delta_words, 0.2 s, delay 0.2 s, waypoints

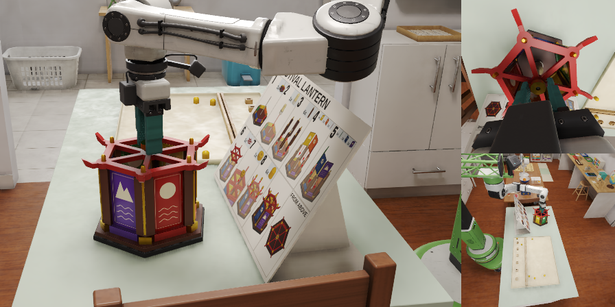R -136 386 948, 0 100 0, -45 0 89, 37. Base. Camera 557, 1 39 92, 100 -2 0

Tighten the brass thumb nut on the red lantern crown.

R left 1 ccw 28 B500500500
